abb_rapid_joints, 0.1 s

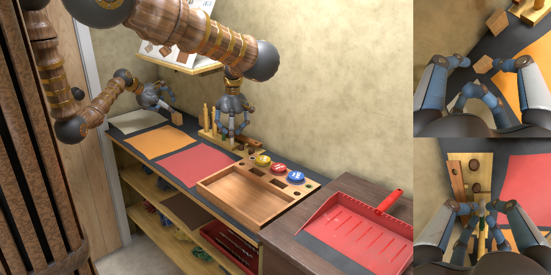R joints 7 64 -95 65 68 -69 -73, 710 115 888, 3 10 -99, -71 70 5, 29, tips 0 -25 179, 25 0 179, 0 24 179, -24 0 179. L joints -13 -1 50 103 30 -68 48, 639 508 901, 71 -3 -71, -4 -100 0, 70, tips 0 45 179, 50 0 179, 0 -45 179, 26 0 114. Torso joints 521. Base. Camera -171 -857 1531, 54 71 -46, 78 -63 -5
T_ROB_R: MoveAbsJ [6.5,63.5,-95.1,64.7,68.4,-69.0,-73.4], vmax, fine, tool0;
T_ROB_R: g_MoveTo 29.3;
T_ROB_R: Set_thumb [0.0,-24.7,179.1];
T_ROB_R: Set_index [24.9,-0.1,179.1];
T_ROB_R: Set_middle [0.0,24.2,178.6];
T_ROB_R: Set_ring [-24.3,-0.1,178.6];
T_ROB_L: MoveAbsJ [-13.1,-0.7,50.3,103.5,29.9,-68.0,47.9], vmax, fine, tool0;
T_ROB_L: g_MoveTo 70.0;
T_ROB_L: Set_thumb [0.0,45.1,179.0];
T_ROB_L: Set_index [49.6,0.0,178.9];
T_ROB_L: Set_middle [-0.1,-44.5,178.9];
T_ROB_L: Set_ring [26.0,0.0,113.7];
Set_torso [520.7];
Set_base [0.0,0.0,0.0];

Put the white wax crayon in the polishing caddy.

T_ROB_R: MoveAbsJ [6.1,63.5,-96.2,63.6,69.0,-67.5,-73.6], vmax, fine, tool0;
T_ROB_R: g_MoveTo 29.5;
T_ROB_R: Set_thumb [0.0,-24.5,178.5];
T_ROB_R: Set_index [24.5,0.0,178.4];
T_ROB_R: Set_middle [0.0,24.6,178.8];
T_ROB_R: Set_ring [-24.6,0.0,178.8];
T_ROB_L: g_MoveTo 70.5;
T_ROB_L: Set_thumb [0.0,45.2,178.9];
T_ROB_L: Set_middle [-0.1,-45.2,179.7];
T_ROB_L: Set_ring [26.1,0.0,113.7];
Set_base [0.0,0.1,0.0];
